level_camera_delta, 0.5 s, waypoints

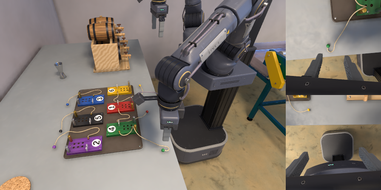R 69 288 853, 0 100 0, -22 0 98, 110. L 70 446 351, -1 100 0, 4 0 100, 46. Camera 1391, -1 64 77, 100 1 0

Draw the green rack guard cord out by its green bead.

R500500500500500500500 L526440530501500499564
